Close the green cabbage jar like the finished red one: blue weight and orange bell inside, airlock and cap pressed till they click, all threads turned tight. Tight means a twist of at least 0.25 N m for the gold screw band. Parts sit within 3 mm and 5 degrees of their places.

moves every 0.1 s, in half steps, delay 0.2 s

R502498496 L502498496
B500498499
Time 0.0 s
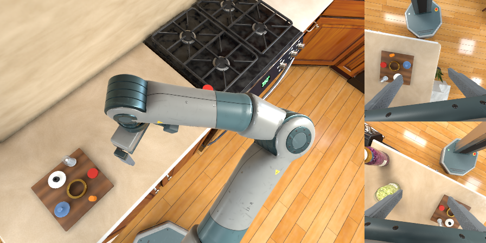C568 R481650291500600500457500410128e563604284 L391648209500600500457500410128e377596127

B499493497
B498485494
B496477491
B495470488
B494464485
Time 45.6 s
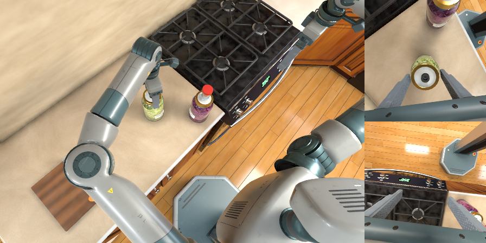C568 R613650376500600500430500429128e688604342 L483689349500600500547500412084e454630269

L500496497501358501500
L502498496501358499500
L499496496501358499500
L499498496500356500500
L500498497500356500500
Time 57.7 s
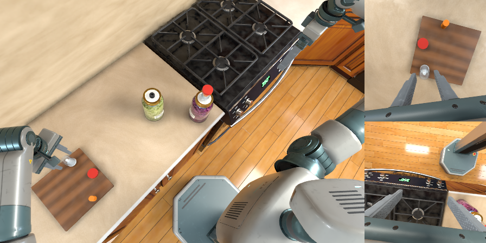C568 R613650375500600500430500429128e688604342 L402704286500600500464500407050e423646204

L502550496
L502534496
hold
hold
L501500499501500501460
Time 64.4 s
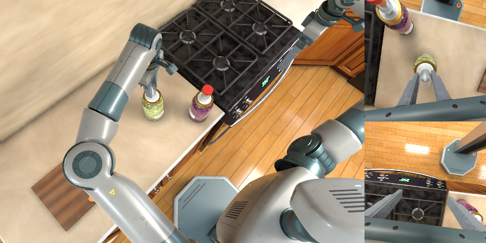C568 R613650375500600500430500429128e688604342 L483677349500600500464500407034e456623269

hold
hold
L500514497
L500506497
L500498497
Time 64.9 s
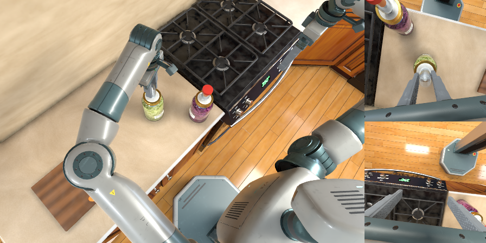C568 R613650375500600500430500429128e688604342 L483677349500600500464500407034e456623269

L500492497
hold
L500490497
hold
hold
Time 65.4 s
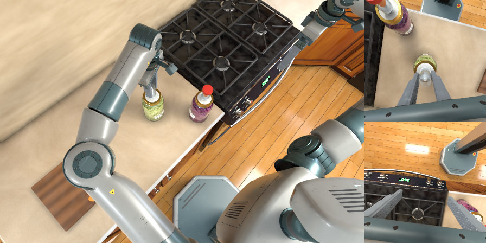C568 R613650376500600500430500429128e688604342 L483677349500600500464500407034e456623269

L500494497
L500498497500500500512
hold
hold
hold
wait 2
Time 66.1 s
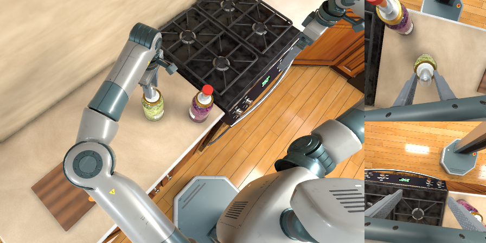C568 R613650375500600500430500429128e688604342 L483677349500600500464500407046e456623269

hold
hold
L500478497
L500456497
L500436494
L498428489e517458498
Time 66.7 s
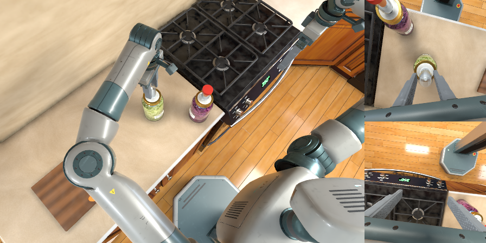C568 R613650376500600500430500429128e688604342 L483676349500600500464500407046e457622269

L488432476
L477446455
L460466428
L448486406500500500490
L437502389
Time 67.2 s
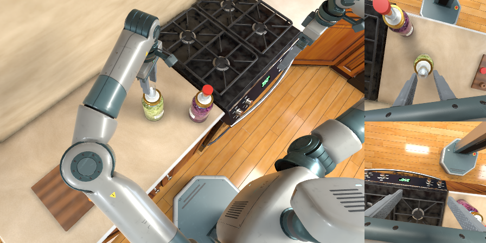C568 R613650376500600500430500429128e688604342 L482665347500600500464500407046e457616267

L433516379
L432526375
L432532375e426526383
L432536375e433526379
L432540375
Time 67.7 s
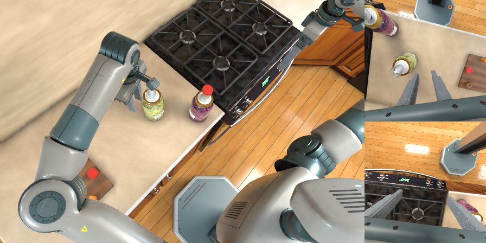C568 R613650375500600500430500429128e688604342 L470665326500600500464500407036e442617247

L433540373
L430542373
L430540373
L432540375
L432542375e474538370
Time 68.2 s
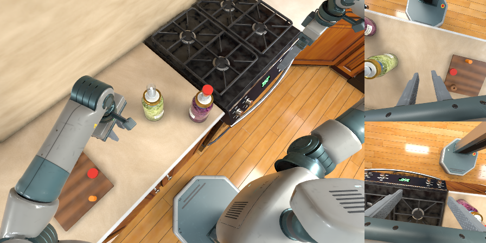C568 R613650375500600500430500429128e688604342 L456673302500600500463500407036e430623222

L433544376
L434548378
L434554381
L436564385
L440572389
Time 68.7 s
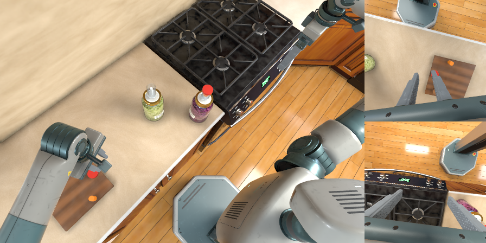C568 R613650375500600500430500429128e688604342 L442682278500600500463500407036e425631196

L446584399
L455594414e513548408
L466596438
L479590460
L491576478
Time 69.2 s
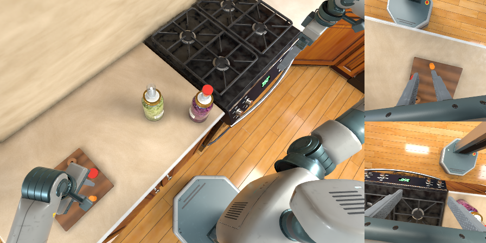C568 R613650375500600500430500429128e688604342 L431697257500600500464500407036e426642173

L498560489
L499536496
L500518497
hold
hold
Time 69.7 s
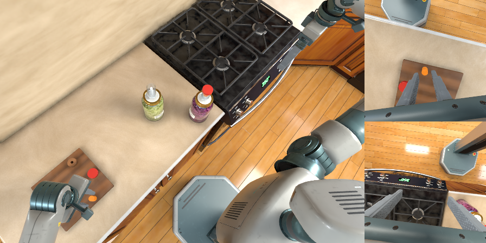C568 R613650375500600500430500429128e688604342 L428712252500600499463500407036e427648167

hold
hold
hold
hold
L503498500
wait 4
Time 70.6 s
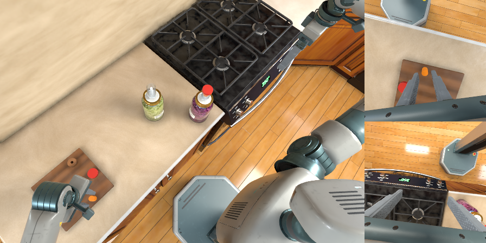C568 R613650375500600500430500429128e688604342 L428713252500600500464500407036e427649167

L501512499
L501526499
L501536499
L501534499
L501522499
L501512499
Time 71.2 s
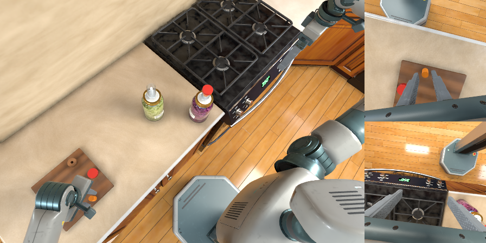C568 R613650375500600500430500429128e688604342 L428716252500600500464500407036e427650167

hold
L501500499500500500479
hold
hold
hold
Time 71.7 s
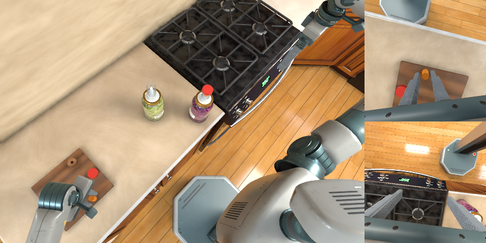C568 R613650375500600500430500429128e688604342 L428719252500600500464500407019e427651167

hold
L500498497500500500494
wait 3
L503478500
L507454507
L516430526e493466528
L528416545
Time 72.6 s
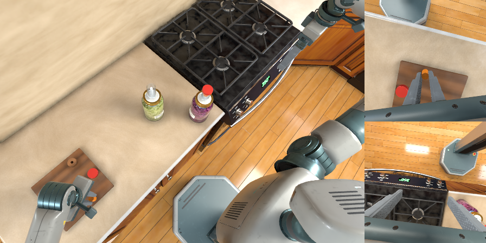C568 R613650375500600500430500429128e688604342 L428717252500600499464499407019e427651167

L542408568
L553408588
L559412601
L565418607
L567422610e501446623
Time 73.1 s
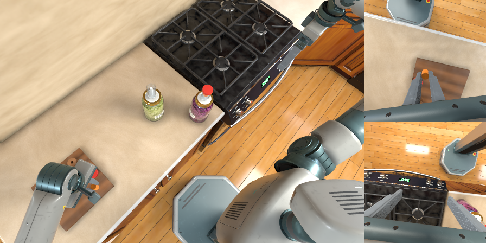C568 R613650375500600500430500429128e688604342 L435701264500600499464499407019e425644178

L569426611
L569428614503500500500
L570430615
L570430615
L570432615e540448630
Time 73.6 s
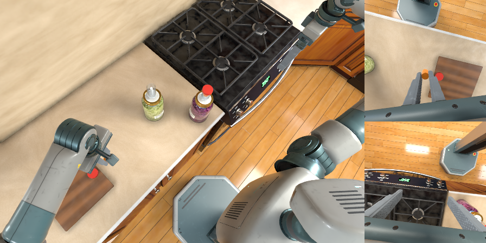C568 R613650375500600500430500429128e688604342 L447686287500600499464499407019e425633204

L570432615
L570432615
L569432614
L569432614
L569434614e578450618
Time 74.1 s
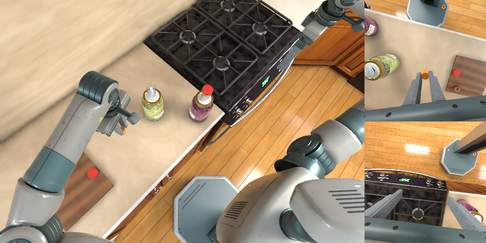C568 R613650376500600500430500429128e688604342 L461673311500600499464500407019e432623230

L569434614e591436612
L567438612e599436605
L566442608
L559454598
L550468582
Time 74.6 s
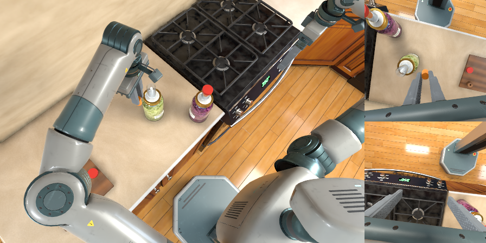C568 R613650376500600500430500429128e688604342 L474660334500600499463499407019e448612253

L536486559
L524502538
L512518519
L505526506
L501522499
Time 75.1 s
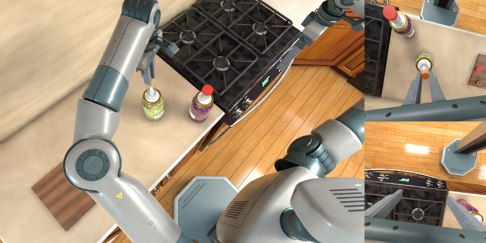C568 R613650376500600500430500429128e688604342 L483656349500600500463500407019e463609268

hold
L500504497
hold
hold
hold
hold
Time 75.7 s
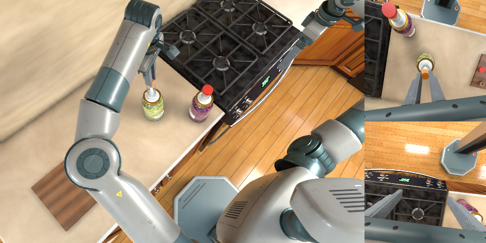C568 R613650376500600500430500429128e688604342 L483659349500600500463500407019e462611268

L499498496
hold
L497498494
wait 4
L502508496
L502518496
L500530497
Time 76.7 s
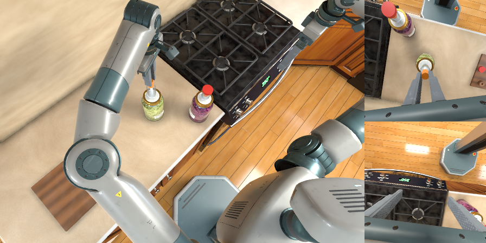C568 R613650376500600500430500429128e688604342 L483659349500600500463500407019e462611268

L499534496
L500534497
L502528496
L502524496
L502518496
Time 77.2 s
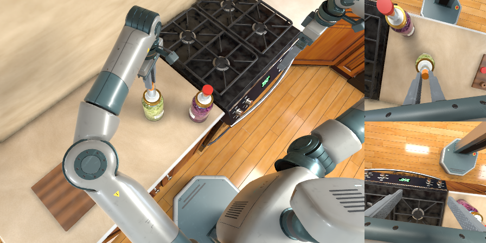C568 R613650376500600500430500429128e688604342 L483665349500600500464500407019e460613268

hold
L500504497
hold
hold
hold
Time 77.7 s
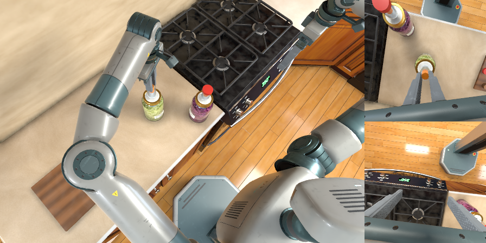C568 R613650376500600500430500429128e688604342 L483668349500600500463500407019e459615268

L499498496500500500510
hold
hold
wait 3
L499480493
L492466486
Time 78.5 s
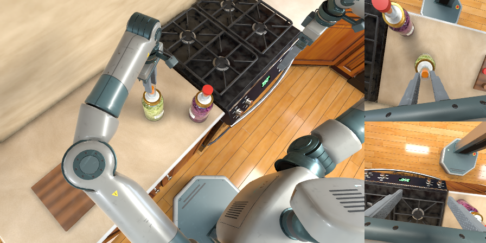C568 R613650376500600500430500429128e688604342 L483669349500600500463500407029e459615268

L477460470
L461470449500500500527
L440490425e444494432
L425510406
L414528394
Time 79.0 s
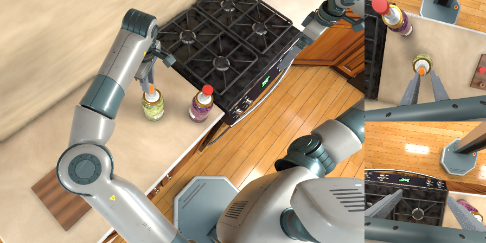C568 R613650376500600500430500429128e688604342 L479664344500600500463500407053e455613262

L411540388
L410548387
L410554387
L410556387e435540388
L413558387e443540386
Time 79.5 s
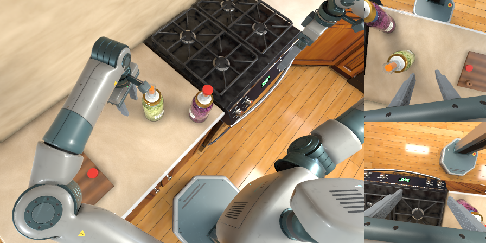C568 R613650375500600500430500429128e688604342 L464669326500600500463500407056e441616245

L413560387e450542388
L411560388e454548384
L413564390e461548386
L414570391e468550390
L417578397e475550395
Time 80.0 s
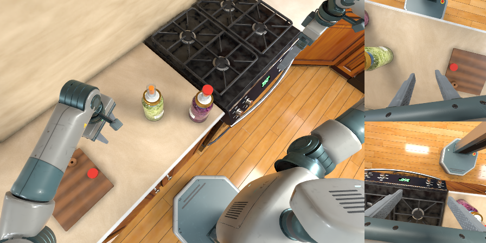C568 R613650375500600500430500429128e688604342 L446681304500600500463500407056e429625221

L421584401
L429596410
L439604423
L455606441
L471600461
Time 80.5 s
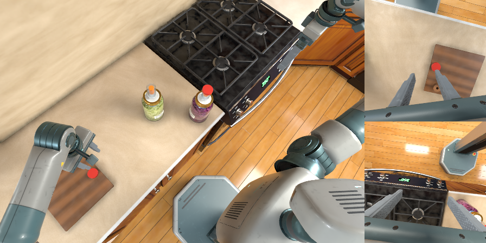C568 R613650375500600500430500429128e688604342 L430697285500600500463500407056e424635199

L485584478
L495564489
L499540496
hold
hold
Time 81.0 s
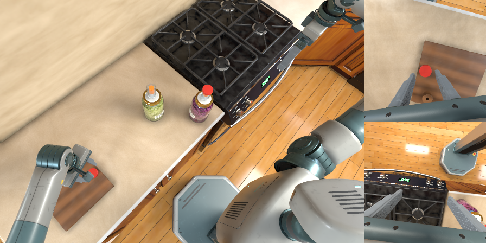C568 R613650375500600500430500429128e688604342 L424716277500600500463500407056e423645192

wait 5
L501498499
hold
hold
L501514499
L501530499
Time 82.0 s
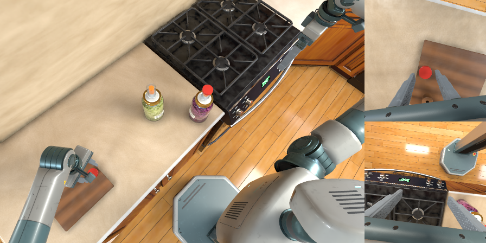C568 R613650375500600500430500429128e688604342 L424718277500600500463500407056e423647192

L503542497
L500540497
L500528497e500506503
hold
hold
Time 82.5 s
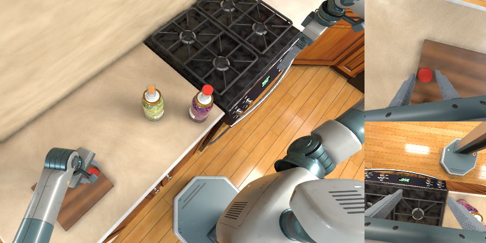C568 R613650375500600500430500429128e688604342 L424724277500600500463500407056e423649192

L503498497500500500460
L501498499500500500460
L501500499500500500460
L500500497500500500490
L500500497500500500490
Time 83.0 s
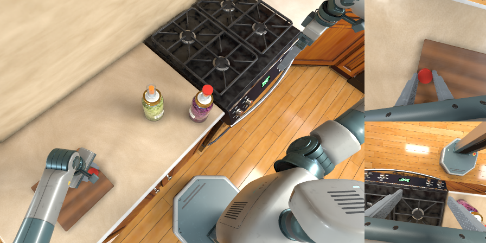C568 R613650375500600500430500429128e688605342 L424726277500600500463500407040e423649192

L500498497500500500490
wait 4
L503478500
L507454504
L518428519
L533410535
L549400555
L560398570
